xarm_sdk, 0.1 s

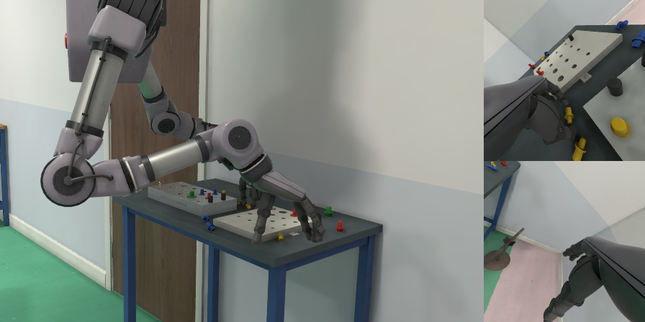R 335 -329 158, 1 -19 -98, 100 8 -1, 96, tips 15 -12 123, 26 105 124, 5 106 125, -16 106 122, -40 102 103. L 448 447 12, -1 4 -100, -41 91 4, 25, tips 15 -19 124, 23 -73 125, 5 -44 69, -12 -41 61, -27 -38 56. Base. Camera 21 -1318 500, 21 96 -18, 98 -21 3
right.set_servo_cartesian([334.9, -328.7, 158.4, -179.5, 10.9, 94.9])
right.set_gripper_position(850)
right.move_thumb(15.0, -12.1, 123.1)
right.move_index(25.9, 105.4, 124.4)
right.move_middle(5.0, 106.3, 125.3)
right.move_ring(-16.1, 106.2, 121.7)
right.move_little(-39.7, 102.0, 103.2)
left.set_servo_cartesian([448.4, 447.3, 12.3, 177.6, 0.7, -156.0])
left.set_gripper_position(220)
left.move_thumb(14.7, -18.9, 124.2)
left.move_index(22.9, -73.5, 125.2)
left.move_middle(5.0, -44.0, 68.9)
left.move_ring(-11.5, -41.2, 61.3)
left.move_little(-27.2, -38.3, 56.1)
base.move(0.0, 0.0, 0.0)

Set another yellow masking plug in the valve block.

left.set_gripper_position(223)
left.move_thumb(14.4, -18.8, 124.2)
left.move_index(22.5, -73.6, 125.2)
left.move_middle(5.0, -43.7, 72.7)
left.move_ring(-11.5, -40.4, 65.0)
left.move_little(-27.4, -37.6, 58.8)
base.move(-0.1, 0.2, 0.0)
